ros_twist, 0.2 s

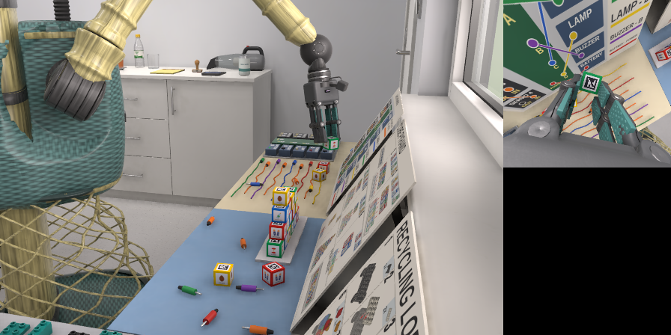R 709 -378 849, 5 -25 -97, -98 -18 -1, 29. Base. Camera 111 -1584 1168, 29 91 -29, 95 -30 0

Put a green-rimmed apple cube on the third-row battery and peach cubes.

twist: {linear: {x: -0.155, y: -0.190, z: 0.023}, angular: {x: -0.01, y: -0.01, z: -0.53}}
gripper: {position: 0.021}
cmd_vel: {linear: {x: 0.000, y: 0.000}, angular: {z: 0.00}}
